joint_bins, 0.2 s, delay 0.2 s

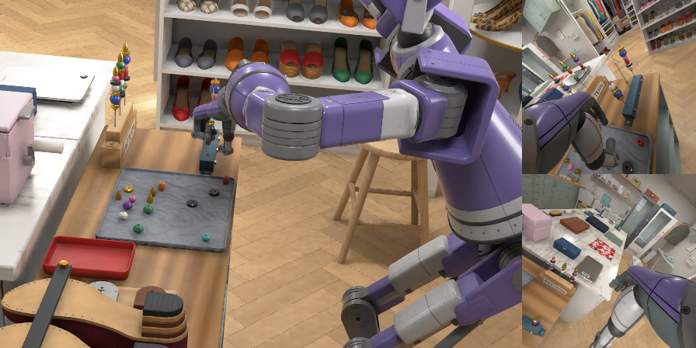R joints 150 58 -68 87 -96 104 -152, 517 -324 421, 0 0 -100, 100 0 0, 96, tips 15 -12 123, 21 106 124, 4 106 125, -13 107 122. L joints 127 42 -100 121 62 -52 46, 483 19 91, 2 -2 -100, -72 70 -3, 16, tips 17 -25 106, 17 -69 108, 6 -43 74, -10 -40 66. Torso joints 345. Base. Camera 343 1640 879, 2 -89 -46, -99 -7 9

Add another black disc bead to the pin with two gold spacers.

128 128 128 128 128 128 128 255 128 128 128 128 128 128 128 128 128 128 128 128 119 134 124 128 117 134 127 44 128 128 128 128 128 128 128 128 128 128 128 128 128 128 128 128
